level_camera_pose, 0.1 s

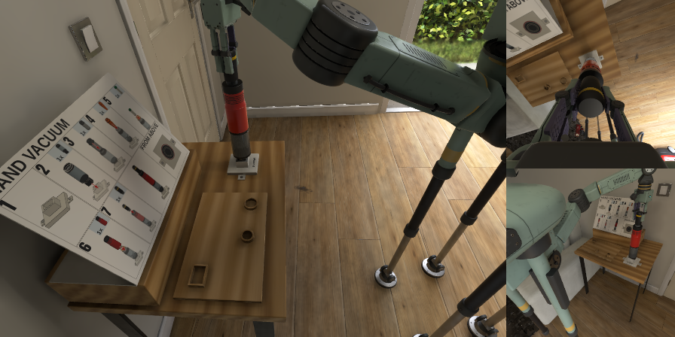R -83 263 704, 0 100 0, 44 0 90, 36. Base. Camera 618, -5 67 74, 100 8 0
R479566426500600500544500590036 B500500500

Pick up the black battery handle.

R479568426500600500544500590026
